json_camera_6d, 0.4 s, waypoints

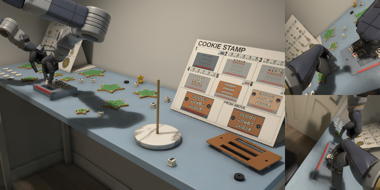R -417 -68 1357, -12 92 37, -69 -34 63, 3, tips 17 35 124, 16 60 125, 7 45 62, -11 43 56, -22 42 51. L -493 -126 1468, 1 93 36, -70 27 -67, 13, tips 15 -27 124, 15 -67 126, 6 -44 75, -10 -40 66, -21 -39 59. Base. Camera 473, 0 -94 -34
{"right": {"position": [-0.417, -0.068, 1.357], "rotation": [-0.710, 0.178, -0.682, -0.694, -0.342, 0.634], "gripper": 0.003, "thumb": [0.017, 0.035, 0.124], "index": [0.016, 0.060, 0.125], "middle": [0.007, 0.045, 0.062], "ring": [-0.011, 0.043, 0.056], "little": [-0.022, 0.042, 0.051]}, "left": {"position": [-0.493, -0.126, 1.468], "rotation": [0.719, 0.238, -0.653, -0.695, 0.265, -0.668], "gripper": 0.013, "thumb": [0.015, -0.027, 0.124], "index": [0.015, -0.067, 0.126], "middle": [0.006, -0.044, 0.075], "ring": [-0.010, -0.040, 0.066], "little": [-0.021, -0.039, 0.059]}, "base": [0.000, 0.000, 0.000]}

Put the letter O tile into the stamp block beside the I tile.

{"right": {"position": [-0.416, -0.064, 1.357], "rotation": [-0.710, 0.178, -0.682, -0.694, -0.342, 0.634], "gripper": 0.000, "thumb": [0.018, 0.051, 0.119], "index": [0.018, 0.045, 0.119], "middle": [0.007, 0.045, 0.062], "ring": [-0.011, 0.044, 0.055], "little": [-0.021, 0.042, 0.052]}, "left": {"position": [-0.493, -0.125, 1.467], "rotation": [0.719, 0.240, -0.653, -0.695, 0.265, -0.668], "gripper": 0.017, "thumb": [0.015, -0.023, 0.125], "index": [0.014, -0.071, 0.126], "middle": [0.006, -0.043, 0.074], "ring": [-0.010, -0.040, 0.066], "little": [-0.021, -0.039, 0.059]}, "base": [0.000, 0.000, 0.000]}
